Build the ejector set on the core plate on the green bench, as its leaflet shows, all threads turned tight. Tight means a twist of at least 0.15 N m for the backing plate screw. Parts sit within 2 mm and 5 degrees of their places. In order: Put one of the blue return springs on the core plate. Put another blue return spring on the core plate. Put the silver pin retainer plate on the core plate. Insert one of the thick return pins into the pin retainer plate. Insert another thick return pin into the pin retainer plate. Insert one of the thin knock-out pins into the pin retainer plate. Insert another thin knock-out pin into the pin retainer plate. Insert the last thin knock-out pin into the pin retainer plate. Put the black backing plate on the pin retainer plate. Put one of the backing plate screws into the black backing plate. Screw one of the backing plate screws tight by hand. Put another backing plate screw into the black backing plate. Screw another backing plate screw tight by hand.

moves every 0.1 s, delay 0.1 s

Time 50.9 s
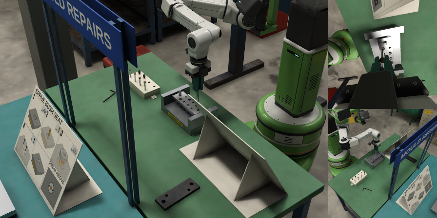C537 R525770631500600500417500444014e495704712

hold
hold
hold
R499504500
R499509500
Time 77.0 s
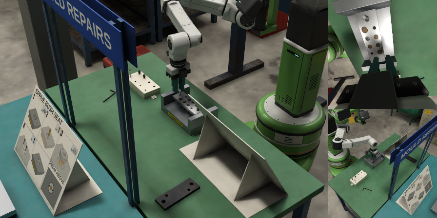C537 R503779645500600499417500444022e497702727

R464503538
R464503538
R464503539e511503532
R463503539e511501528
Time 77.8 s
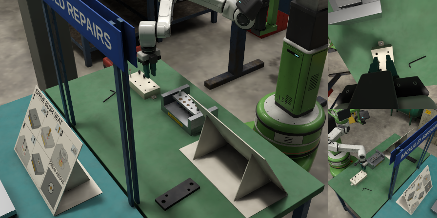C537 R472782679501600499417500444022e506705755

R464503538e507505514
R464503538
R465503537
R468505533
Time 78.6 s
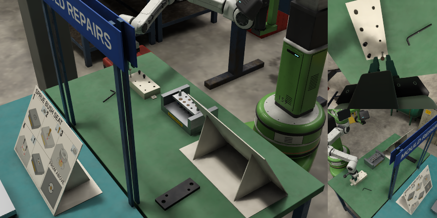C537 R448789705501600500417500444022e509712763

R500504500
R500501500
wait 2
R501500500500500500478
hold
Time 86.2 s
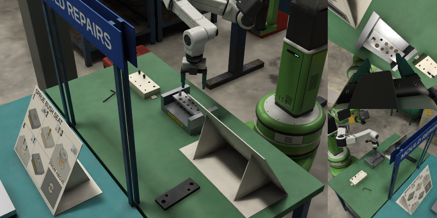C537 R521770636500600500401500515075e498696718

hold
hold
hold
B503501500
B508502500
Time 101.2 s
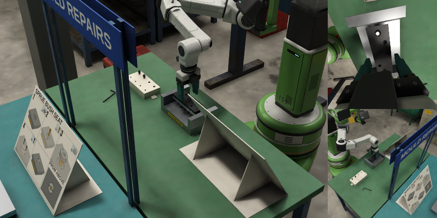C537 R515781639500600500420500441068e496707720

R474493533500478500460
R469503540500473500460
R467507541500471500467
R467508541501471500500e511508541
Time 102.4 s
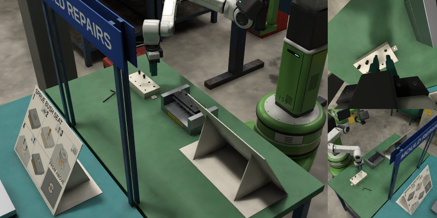C537 R475786689500600500527500404022e511712765

R473509534500476501500e509509514
R482513523500483501500e505509508
R490517513501490500500
R496514505
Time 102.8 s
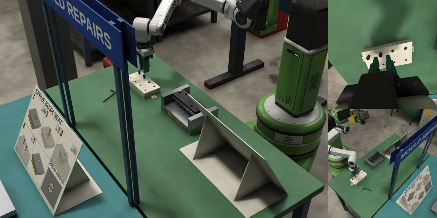C537 R465791702500600500554499416022e515716771

R499509501
R500504500
hold
hold
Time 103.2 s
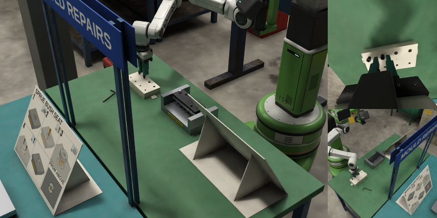C537 R465795703501600500556500417022e514719771

R500505500
R500510500
R500510499499500501500
R500507499
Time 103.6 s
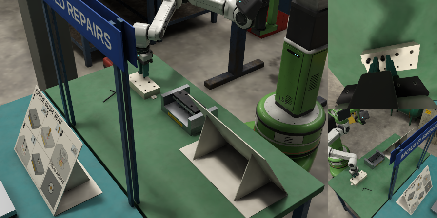C537 R465797703500600500556500417022e514720771

R500504500500500500500
R500502500
hold
hold
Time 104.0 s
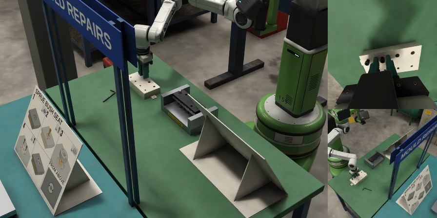C537 R465799703500600500556500417022e514722771

hold
R500499500500500500478
hold
hold
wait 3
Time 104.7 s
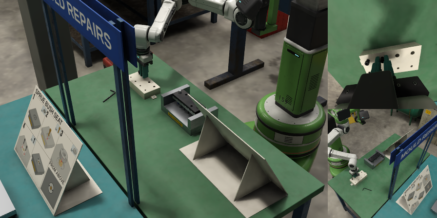C537 R465799702500600500556500417012e514722771

R500495500
R500488500
R503479497500499500500
R508472490500497500500e500481498
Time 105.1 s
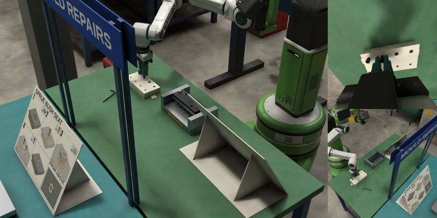C537 R465796702500600500556500417012e514721771

R516473479500494500500e497482494
R524481467500491500500e492487487
R529488460500489499500e488492482
R531490458500488499500e486494478
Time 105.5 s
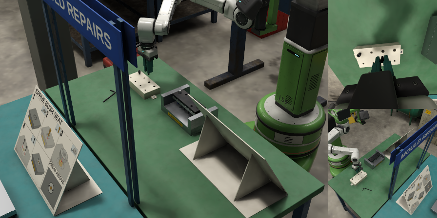C537 R472786692500600500564500423012e513714768

R531490458500489500500e486494477
R531491459500489500500e486495475
R531490459500488500500e485495470
R531490458500488499500e485495467
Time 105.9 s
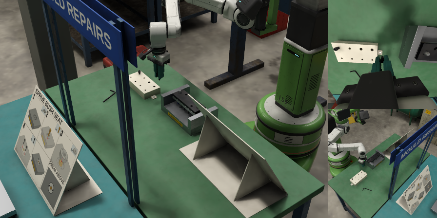C537 R485782673500600500577500436012e506711758

R531490457499489499500e486493465
R531491458499489500500
R531490458500488500500
R531490458500488500500
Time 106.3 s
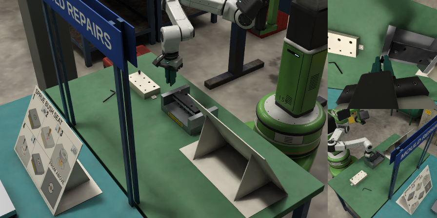C537 R499778655500600500587500450012e500709743

R530490458500488500500e492493455
R530490459500489500500e494494455
R529494461500489500500e496497456
R527501464499490500500e498502459
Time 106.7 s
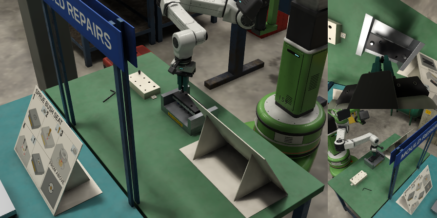C537 R512774637500600500594500466012e496707723

R520509473499493500500e499506468
R511516485500496499500
R505517494
R501513498
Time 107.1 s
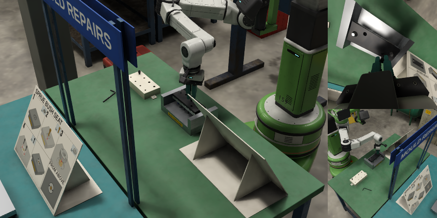C537 R519779627501600500597500475012e495709709

R500506500
R500502500
hold
R500500500
hold
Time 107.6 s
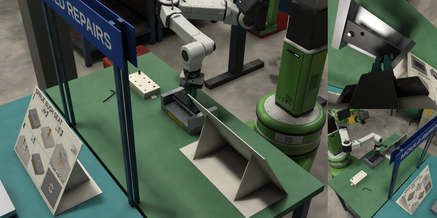C537 R519781626501600500597500475012e495711709

hold
R500504501
R500507501
R500509500
R500509500
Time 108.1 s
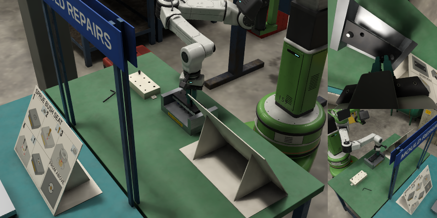C537 R519783627500600500597500475012e494713709

R500509500
R500507500
R500504500
hold
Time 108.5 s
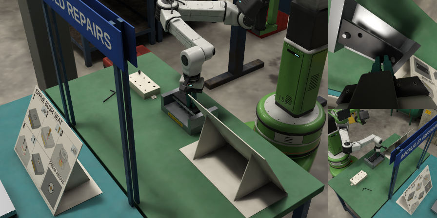C537 R519787627500600500597500475012e494715708

hold
R500501500500522501500e500498500
R500501500500545501500
R500501500500554500500e500498501
R500501500500554500500
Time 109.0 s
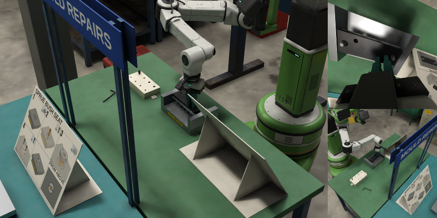C537 R519787627500600500584500446012e494715708

R500501501500554500500e500499501
R500501500500555500500
R500501501500555500500e500498501
R500501500500555500500
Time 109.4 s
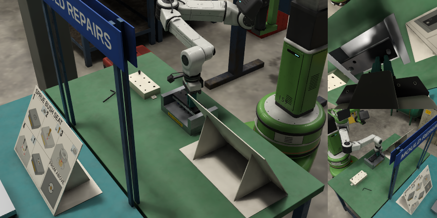C537 R519787627500600500519500402012e494714708

R500501501500555500500e501498498
R500501501500555500500
R500501501500554500500
R500501501500554500500e500498500
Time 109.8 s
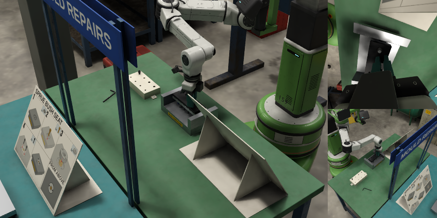C537 R519787627500600499442499418012e494714708

R500501501500555499500
R500501501500555499500e500499500
R500501501500555500500
R500500501501555500500e501496497
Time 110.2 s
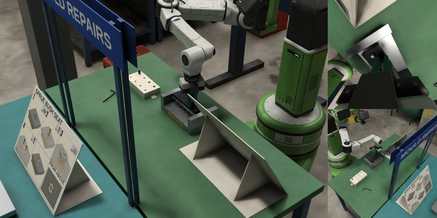C537 R519787627500600499401500485012e494713709

R500500501501554499500
R500500501500554500500
R500500501500554500500e500498501
R500500500500554500500
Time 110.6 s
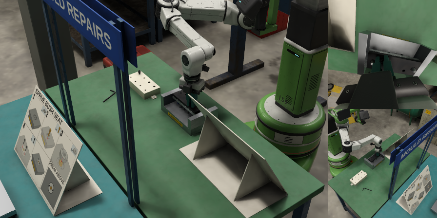C537 R519787627500600500421500562012e494713708

R500500500500554500500e500498500
R500500500500554500500
R500500501500554500500e501496499
R500500500500554500500
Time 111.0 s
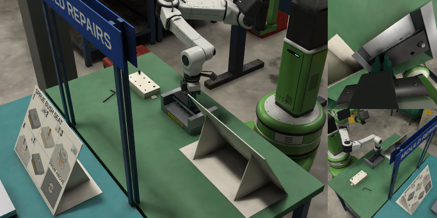C537 R519787627500600500490500599012e494712708

R500500500500554500500
R500500500500551500510e500498500
R500500500500535500506
R500500500500516500500
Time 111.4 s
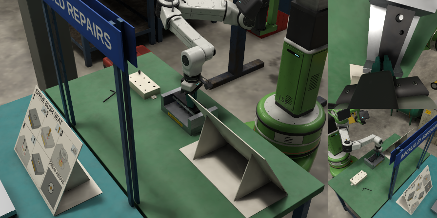C537 R519787627500600500563500577012e495711708

R500500500499505500500
hold
R501499500500500500500
hold
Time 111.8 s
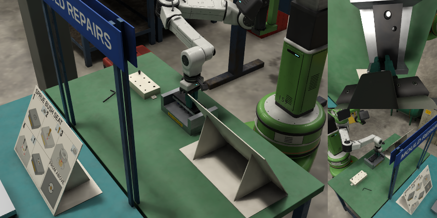C537 R519787627500600499574501567018e495711708

R500500500
hold
hold
hold
R500499500500478500500
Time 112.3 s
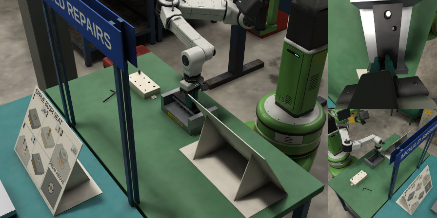C537 R519787627500600500574500567018e495711708

R500499500500455500500e500500500
R500500500500447500500
R501500500500446500500e500501500
R500500500500446500500
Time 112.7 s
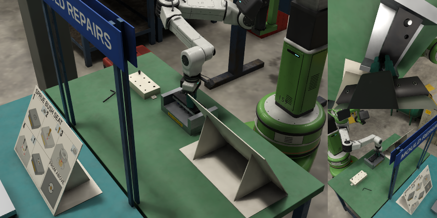C537 R519787627500600500531500595018e495711708

R500499501500446500500e500501500
R500499501500446500500
R500500500500446500500e500501499
R500500500500446500500
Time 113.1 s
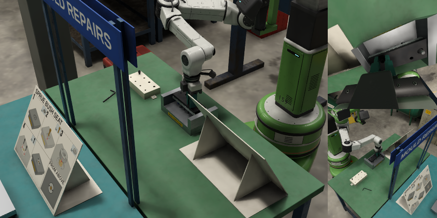C537 R519787627500600499462501592018e494712708

R500499500500446501500e500500500
R500499500500446501500
R500500500500446500500e500501499
R500500500500446500500
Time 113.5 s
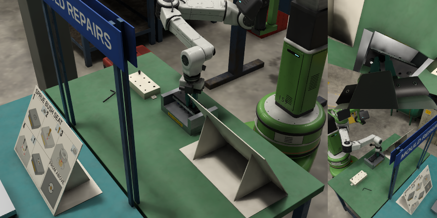C537 R519787627500600499404500527018e494713708

R500500501500446500500
R501500500500446500500e500500500
R501499500500446500500
R500499500500446501500
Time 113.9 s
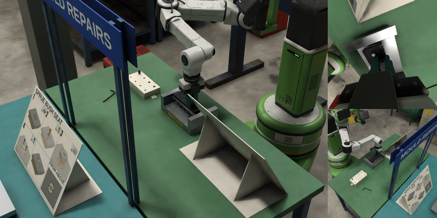C537 R519787627500600500414500449018e494714708

R500500500500446500500e500501499
R500500500500446500500
R500499500500446500500e500499500
R500499500500446500500
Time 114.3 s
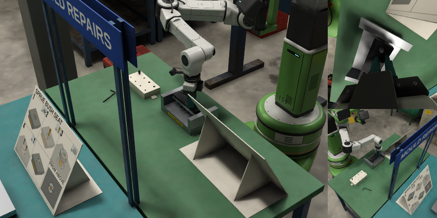C537 R519787627500600500477500403018e494714708

R500499500500446500500e500500500
R500500500499447500500
R500500500499447500500e500500501
R500500500500446500500
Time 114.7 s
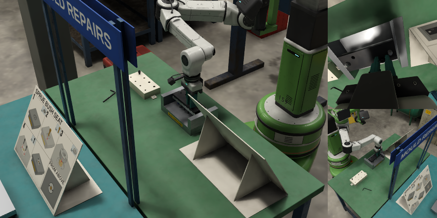C537 R519787627500600500554500416018e494715708

R500499500500449501482
R501499500500465500500
R500499500500484500500e500497501
R500500500500495500500
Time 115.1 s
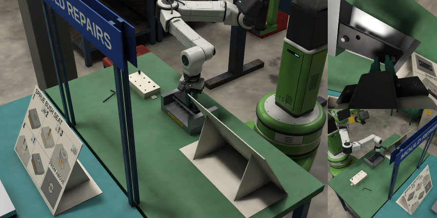C537 R519787627500600500595500470016e494716708

hold
hold
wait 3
R500500500500522500500
R500500500500544500500
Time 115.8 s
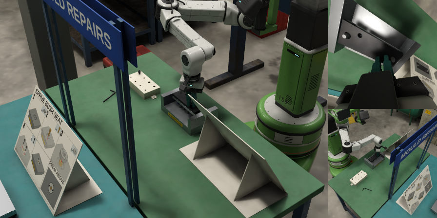C537 R519787627500600500597500474011e494715708

R500500500500553500500e500497501
R500500500500554500500
R500500500500554500500
R500500500500554500500e500499500
